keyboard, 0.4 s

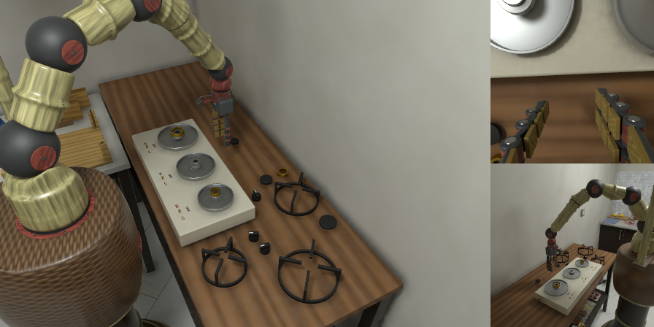R -90 883 1174, -1 100 0, -45 0 89, 58. Base. Camera 1008, -1 66 76, 100 1 0

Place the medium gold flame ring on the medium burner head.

> d87 f24 s29
